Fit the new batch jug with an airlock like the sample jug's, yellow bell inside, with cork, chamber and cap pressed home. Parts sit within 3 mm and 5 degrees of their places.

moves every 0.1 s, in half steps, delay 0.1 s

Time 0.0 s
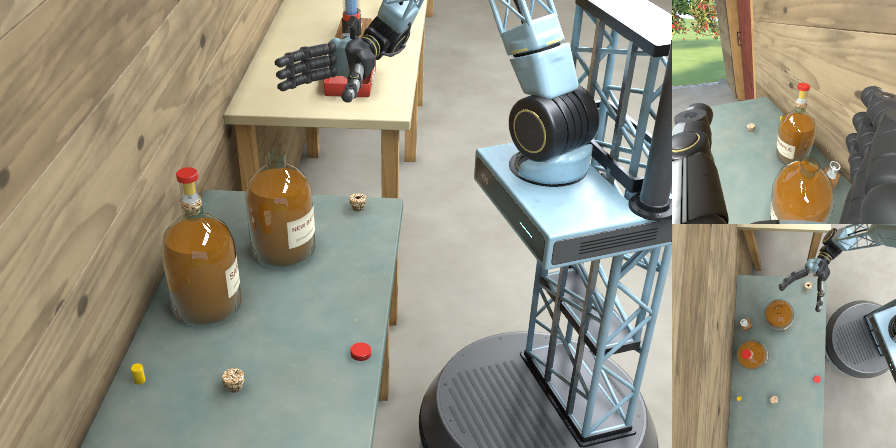C535 R483706679439507421421497561152t500408676i530590678m500590678r470590678e567604688

hold
Ri500503499r500503499
Ri500513494r500513494
Ri500520490r500520490
Ri500528482r500528482
Ri500522485r500522485
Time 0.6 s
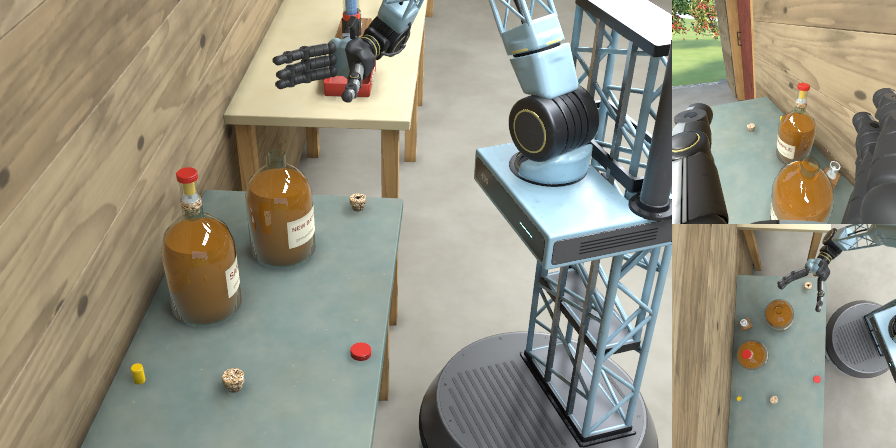C535 R483706679439507421421497561152t500408676i530605672m500590678r470605672e567604688

Ri500515489r500515489
Ri500508494r500508494
hold
hold
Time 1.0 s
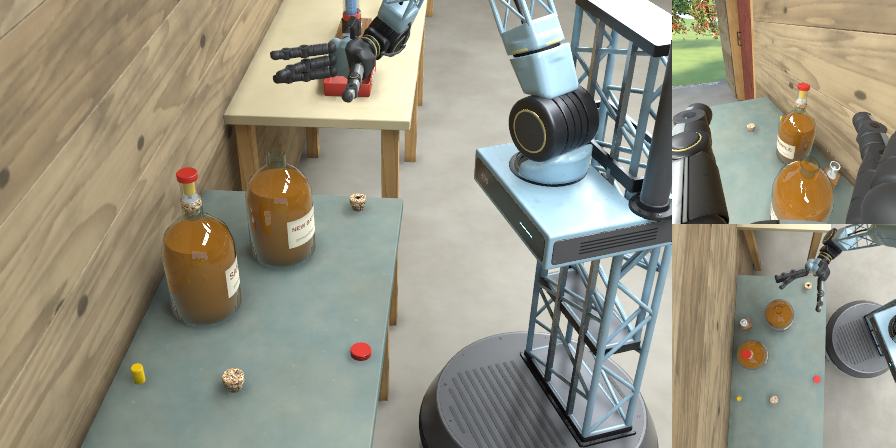C535 R483706679439507421421497561152t500407676i530624657m500590678r470624657e567604688

R502506502502502500500t500504500m500497500
R505516508504506498500t500507500m500493500
R509530513508510497500t500510500m500490500
R512542519510514495500t500511500m500489500
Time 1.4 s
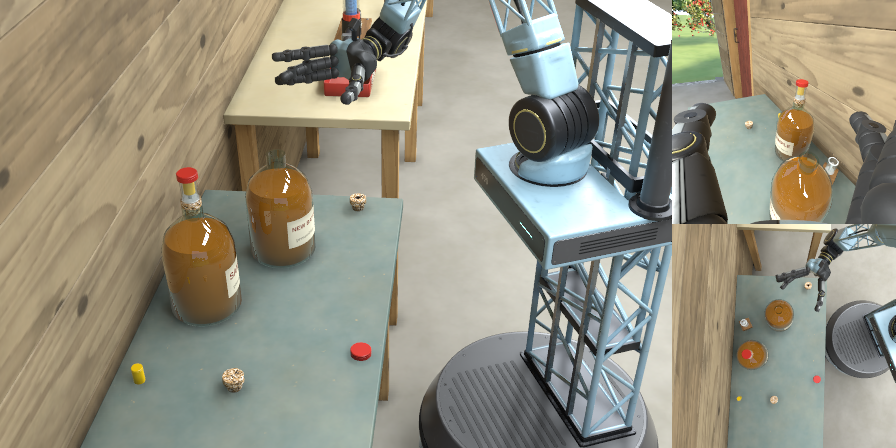C535 R484709680437509423423497563149t500412676i530623658m500585679r470623658e568604688

R514550523512518495500t500510499m500490499
R516554525513518493500t500508499m500490499
R516556525515520491500t500506499m500490499
R517558527515520489500t500506500m500489500
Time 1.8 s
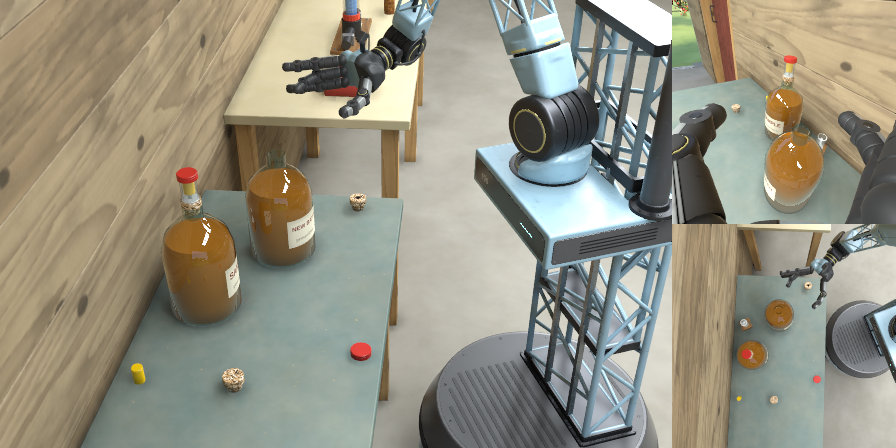C535 R487720685428518433431494572124t500424676i530623658m500571678r470623658e568604690

R519560526513520489500t500507500m500489500
R517560527513520489500t500508500m500488500
R517560527513522487500t500508500m500488500
R517558527513520487500t500509500m500488500
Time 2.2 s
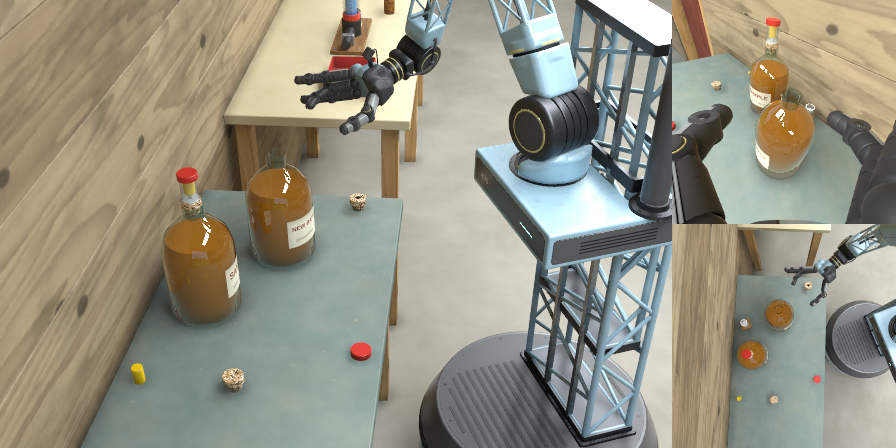C535 R490733691421529446442492581104t500431676i530623658m500558678r470623658e568605691

R516558525511520485500t500509500m500488500
R517560527511520485500t500509500m500488500
R516558525509522485500t500509500m500490500
R515558527509522485500t500509500m500495500
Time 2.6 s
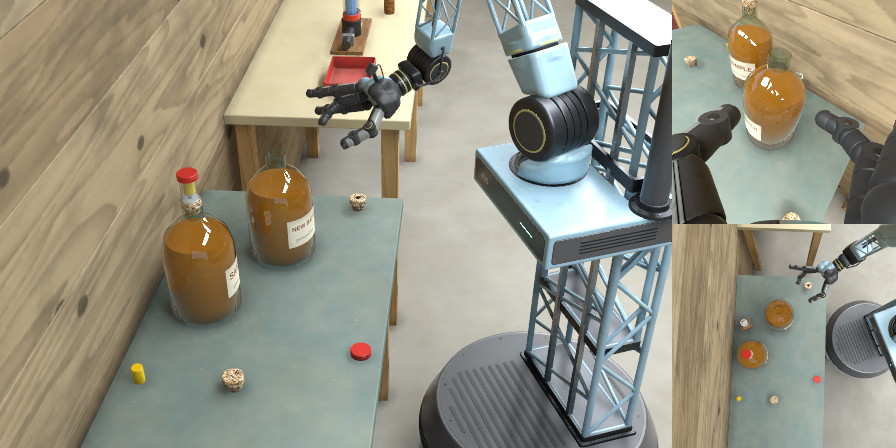C535 R494745697418541460453491588081t500440676i530623658m500544678r470623658e567607693

R514560525508522483500t500509500m500496500
R514560525506520483500t500510500
R516558525506520483500t500511500
R517558527504522484500t500501500
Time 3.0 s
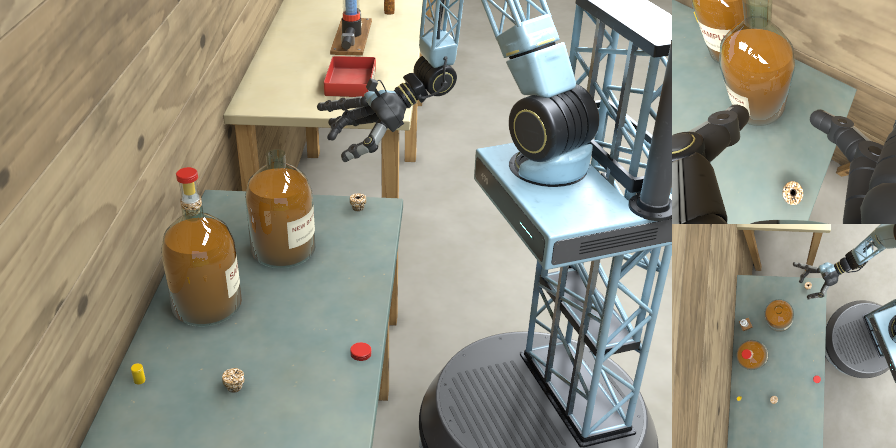C535 R497758703418551475466491594066t500450676i530623658m500540678r470623658e564609696

R515558527504522482500t500512498i500499500m500480496r500499500
R515558527504522482500t500502500i500501499m500500501r500501499
R514560525502522482500t500505500i500502498m500503501r500502498
R514560525500522482500i500505496r500505496e473524515
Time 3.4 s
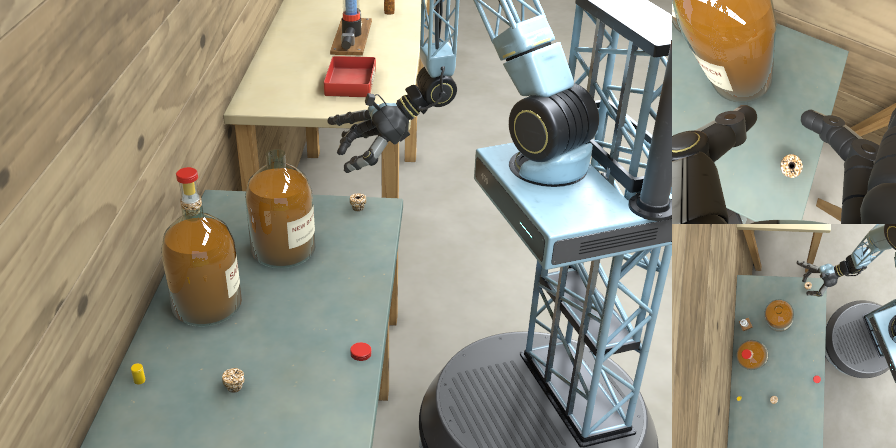C535 R500771709422562489480492598051t500458675i530620661m500531677r470620661e559613699

R513560527500522482500e471524515
R515558527500522484500e469526513
R514558525498522484500i500501499r500501499e465526511
R514558525498522482500
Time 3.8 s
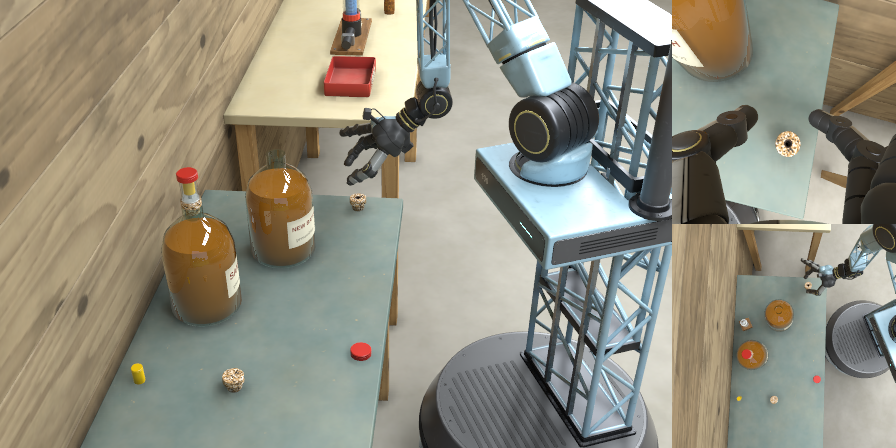C535 R503784715429570500495494600057t500459676i530625657m500539678r470625657e553619703

R512554525496522484500
R510548523497520486500
R510540519497516488500
R507528513499510490500
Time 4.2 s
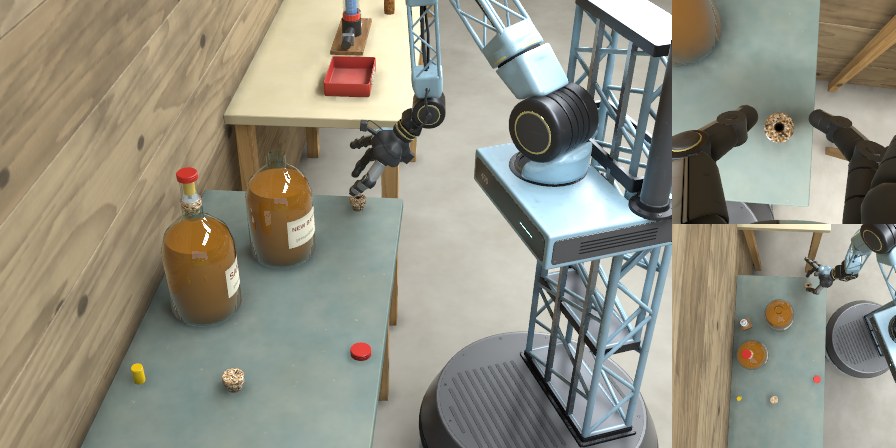C535 R506795720437578508509497600057t500459676i530625657m500539678r470625657e545626705

R505516508499506494500
R500506504
hold
hold
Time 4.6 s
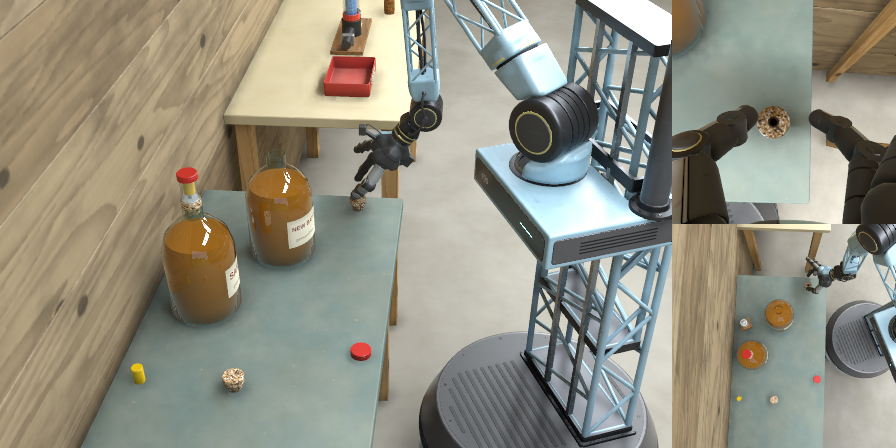C535 R507798722440580510512497599057t500459676i530625657m500539678r470625657e543628705

R500500498
R501508492
R505516485e489516507
R505524485e483524514
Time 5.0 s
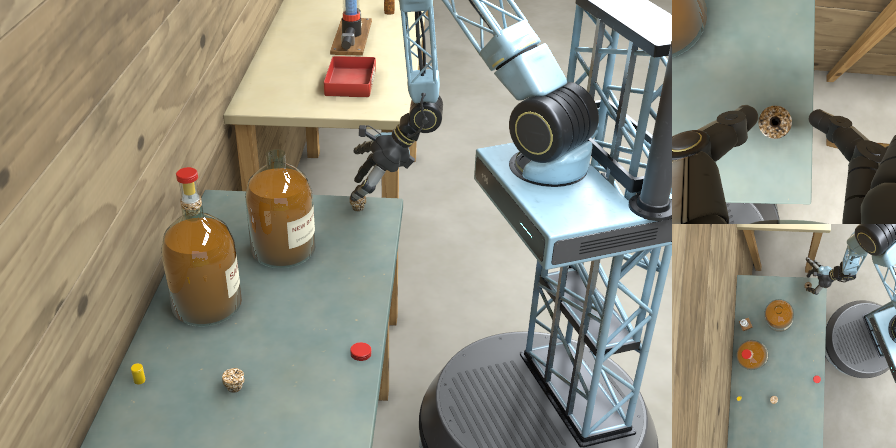C535 R507799720440580510512497599057t500459676i530625657m500539678r470625657e542628705

R503528488t500502500m500498500e481528514
R499526494t500505500m500494500e481528512
R500522496t500509500m500491500e487522511
R502512500t500511500m500489500
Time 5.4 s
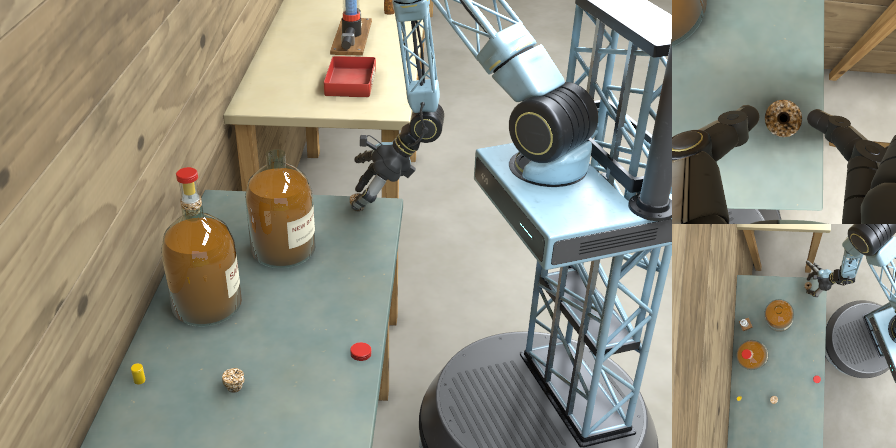C535 R507805718440580510512497599051t500461676i530625657m500536678r470625657e538634708

Rt500506500m500495500
Rt500505500m500495500
Rt500502499i500499500m500495498r500499500
Rt500505498i500496503m500490497r500496503
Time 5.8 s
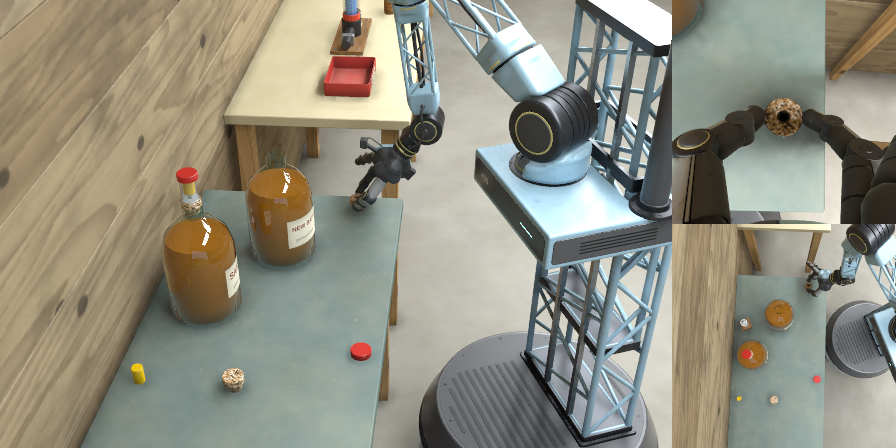C535 R507806718440580510512497599039t500468676i530625657m500530679r470625657e537636709

Rt500509497i500493506m500484495r500493506
Rt500510497i500492506r500492506
Ri500492506r500492506
R500496500i500492506r500492506
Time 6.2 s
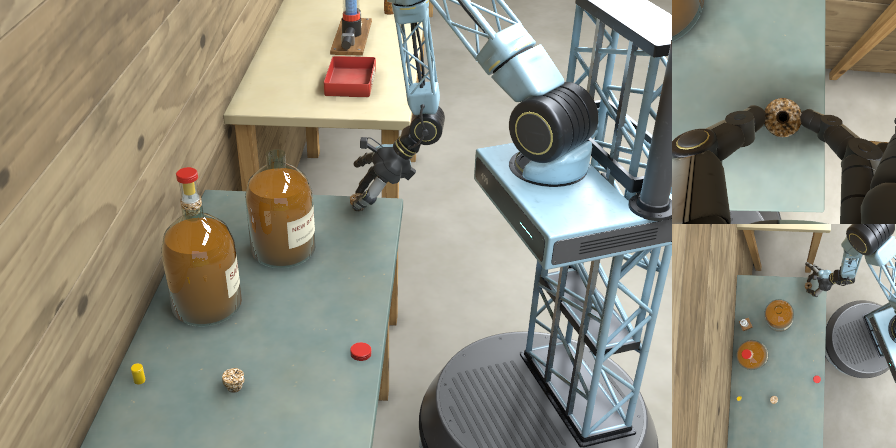C535 R507806718440580510512497599036t500468675i530617663m500528678r470617663e537636709

R500484500i500492505r500492505
R500468498i500492505r500492505
R495446494i500492505r500492505
R489428491i500492505r500492505
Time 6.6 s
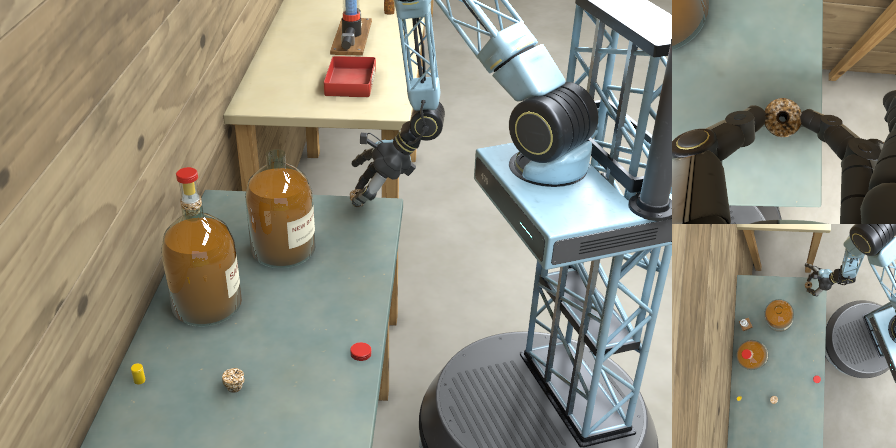C535 R507801718440580510513497599036t500468675i530608669m500528678r470608669e539632707

R480414482500498500500i500492505r500492505e552416439
R471408473500496500500i500491504r500491504e560414430
R465408465500494500500e559418422
R460412460500494500500i500495502r500495502e555428422
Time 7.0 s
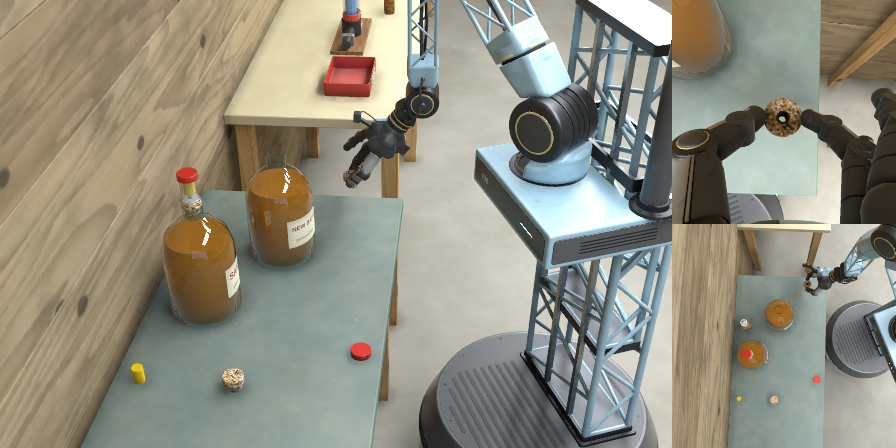C535 R503783714440580509511497599036t500468675i530598675m500528678r470598675e549616694

R456416456500492500500
R453418454498492500500
R451420452498492500500
R451422452500492500500
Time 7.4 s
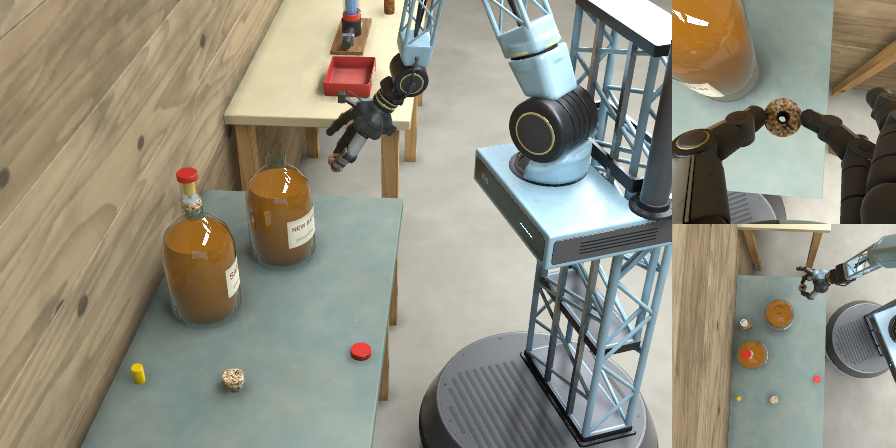C535 R493766704440580506506497600036t500468675i530595676m500528678r470595676e560602678

R451424450500492500500
R451424448500492500500
R451424448500492500500
R449426449498492500500
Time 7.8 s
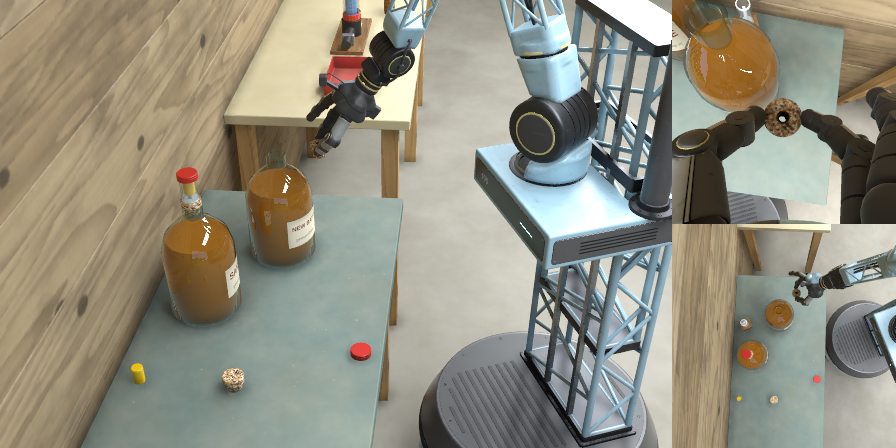C535 R483749694440580503501497600036t500468675i530595676m500528678r470595676e571594664

R453432450498492500500
R458438456498494502500
R469452465500496502500
R478468476500496500500
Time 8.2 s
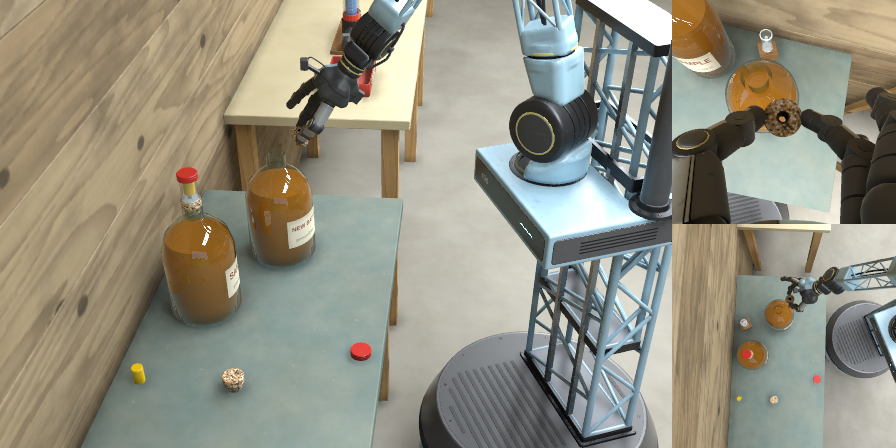C535 R474735684440580500496497600036t500468675i530595676m500528678r470595676e580590655

R489484489
hold
hold
R500500500
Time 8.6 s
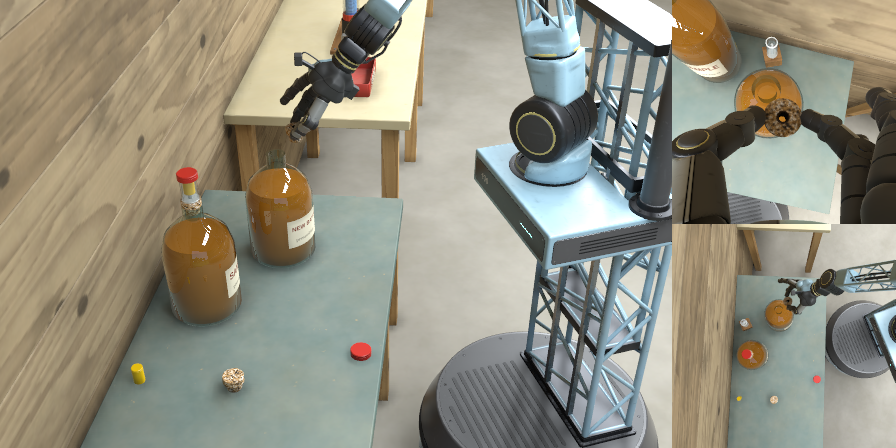C535 R472733682440580500495497600036t500468675i530595676m500528678r470595676e581589652

R498500498
R485502491
R470504483
R458506476e478508518
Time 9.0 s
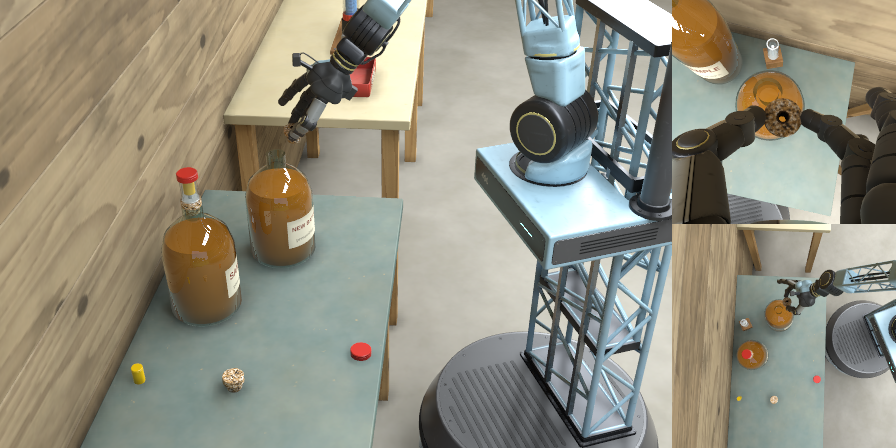C535 R470733681440580499495497600036t500468675i530595676m500528678r470595676e581589652

R453506472
R460512478
R470516483
R485518491
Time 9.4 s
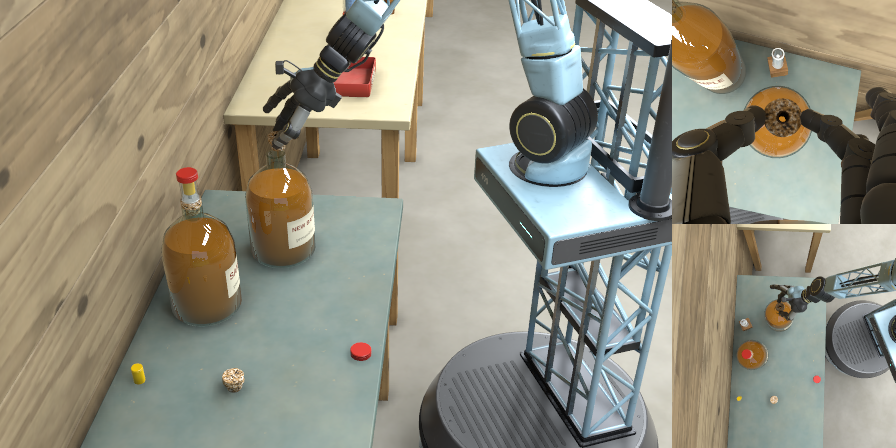C535 R461735676440580500495497600036t500468675i530595676m500528678r470595676e575591656

R496516496
R500518500
R500520500
R500524500
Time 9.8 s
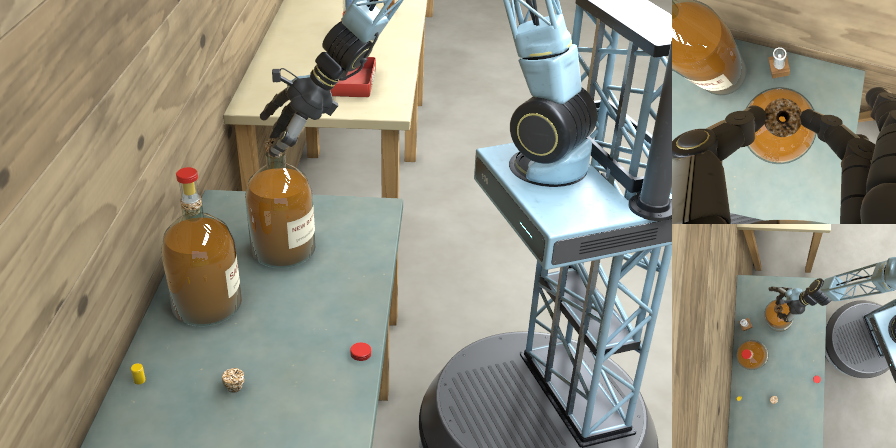C535 R460739675440580500495497600036t500468675i530595676m500528678r470595676e571592658

R500524500
R500516500
hold
hold
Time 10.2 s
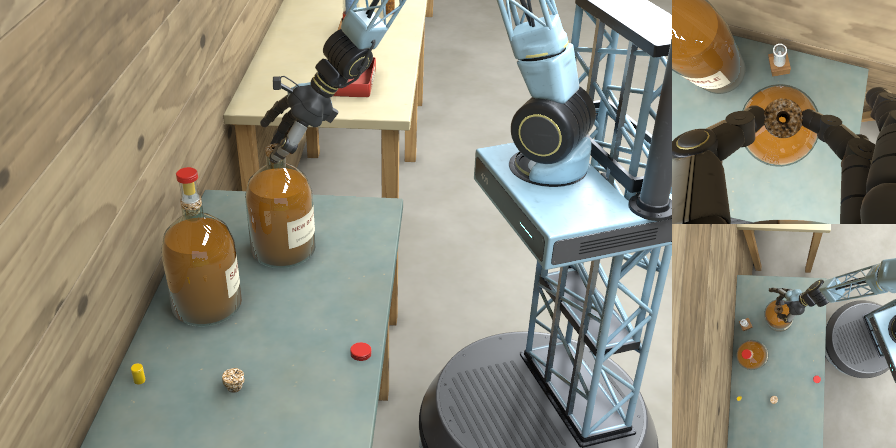C535 R460743675440580499495497600036t500469675i530595676m500527678r470595676e566594658

hold
hold
R500502500t500520494i500505498m500471489r500505498
R500504500t500534486i500506497m500452474r500506497
R500508500t500542479i500504499m500441462r500504499
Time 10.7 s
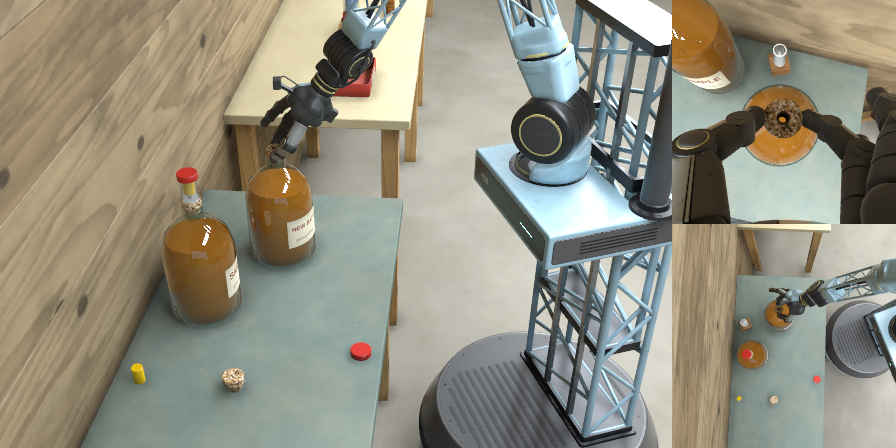C535 R460743675440580500495497600035t500469675i530595676m500527678r470595676e566594657

R500512502i500499500r500499500
R500516502t500540480i500497502m500442463r500497502
R498522502t500539481i500496502m500442464r500496502
R498528502t500540481m500441463
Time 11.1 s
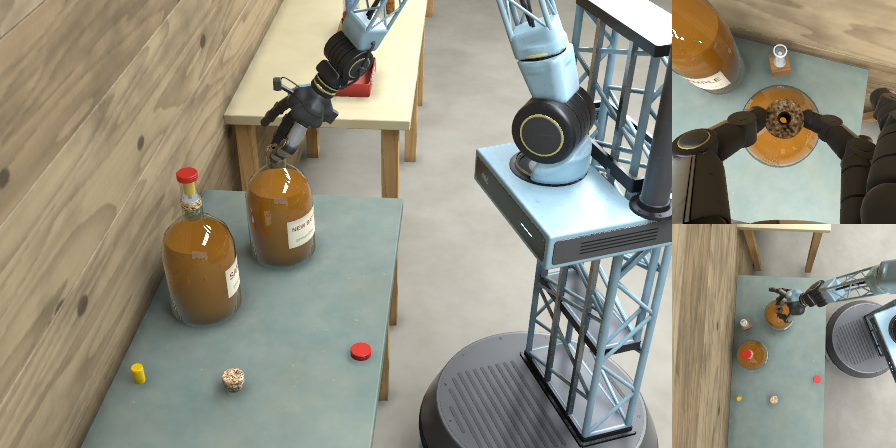C535 R460744675439579499495497600033t500471674i530598675m500527677r470598675e565594657

Rt500540480i500498501m500440462r500498501
hold
hold
R500516504
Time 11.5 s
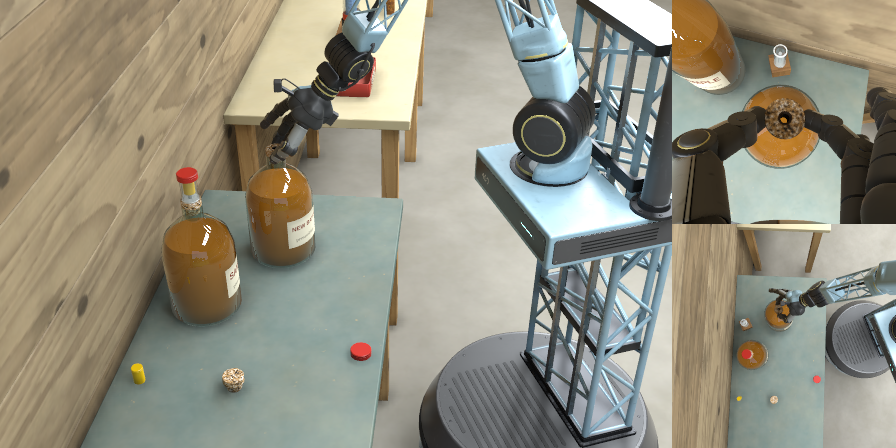C535 R459744675439579499495497600033t500472674i530596676m500527677r470596676e564594656

R500512504t500531487m500451475e497504512
R500506504t500511497m500481495
R500502504t500499500m500499500
R500502502m500501500
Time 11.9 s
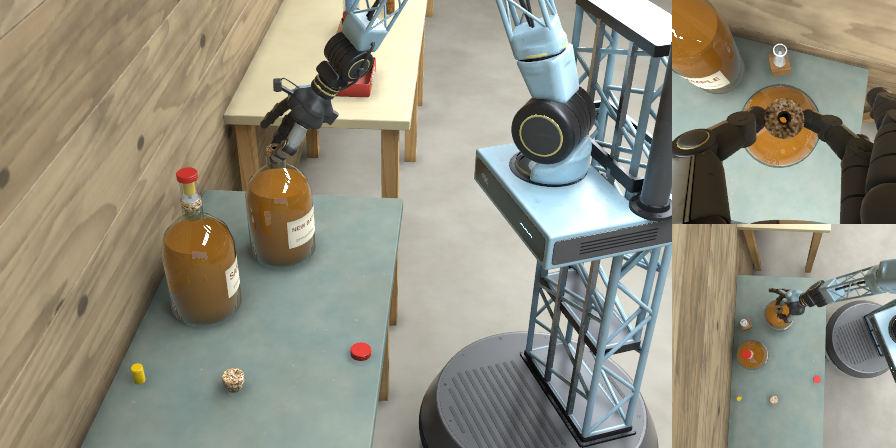C535 R460744675440580499495497600034t500470674i530595676m500527678r470595676e565594658

hold
Rt500501500m500500499
R500500502t500498500m500502500
R500492502t500494500i500510495m500507500r500510495
R500484500t500491501i500517491m500508501r500517491
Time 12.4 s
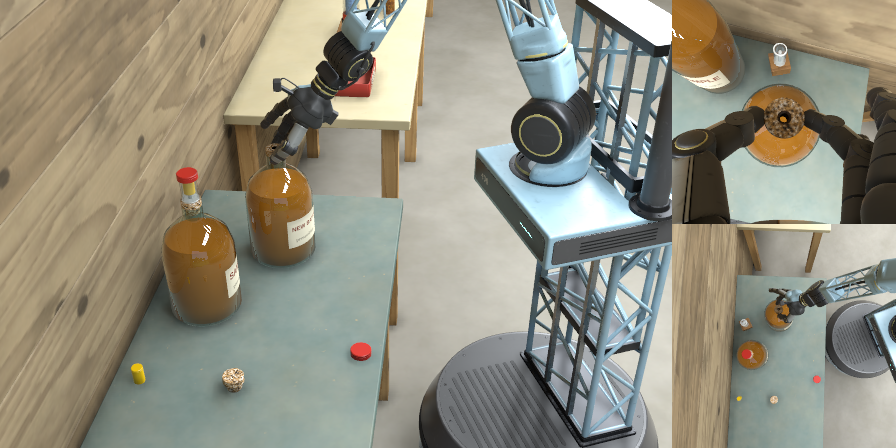C535 R460744675440580499495497600039t500468675i530595676m500530677r470595676e565594658

R500478498t500491501i500519489m500505500r500519489
R502478498t500500501i500521484m500498500r500521484
R502480500t500507501m500493500
R500482500t500511500m500490500
